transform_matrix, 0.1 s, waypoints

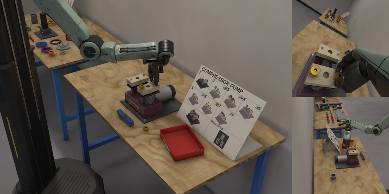R 567 210 189, 0 0 -100, -52 85 0, 17, tips 18 37 148, 31 74 149, 7 74 149, -13 52 68. Base. Camera 1029 -1315 1103, -27 80 -54, 95 31 -1
matrix: -0.854 -0.520 0.002 0.567 -0.520 0.854 0.003 0.210 -0.003 0.002 -1.000 0.189; gripper: 0.017; thumb: 0.018 0.037 0.148; index: 0.031 0.074 0.149; middle: 0.007 0.074 0.149; ring: -0.013 0.052 0.068
base: 0.000 0.000 0.000

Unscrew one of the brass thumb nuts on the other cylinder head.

matrix: -0.812 -0.584 0.003 0.565 -0.584 0.812 0.002 0.210 -0.004 0.000 -1.000 0.190; gripper: 0.003; thumb: 0.019 0.045 0.146; index: 0.030 0.070 0.148; middle: 0.007 0.071 0.148
base: -0.001 0.000 0.000
